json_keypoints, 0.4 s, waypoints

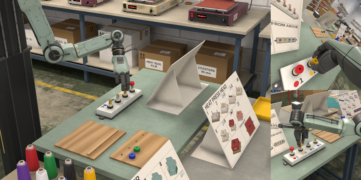R 456 269 97, 1 1 -100, 65 -76 0, 20, tips 20 37 148, 31 76 150, 8 76 149, -13 52 67. Base. Camera 1587 -1248 988, -52 74 -43, 82 57 -2
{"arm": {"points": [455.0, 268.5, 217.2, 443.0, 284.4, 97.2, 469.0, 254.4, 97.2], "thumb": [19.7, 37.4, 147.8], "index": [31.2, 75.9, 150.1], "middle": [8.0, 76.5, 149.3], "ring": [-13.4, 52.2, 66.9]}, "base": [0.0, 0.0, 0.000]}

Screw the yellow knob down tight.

{"arm": {"points": [455.9, 270.0, 218.2, 450.0, 280.4, 98.1, 462.4, 258.9, 98.2], "thumb": [22.6, 47.4, 145.8], "index": [29.2, 68.9, 148.1], "middle": [7.9, 72.8, 147.7], "ring": [-13.4, 52.3, 67.0]}, "base": [0.1, -0.1, 0.000]}
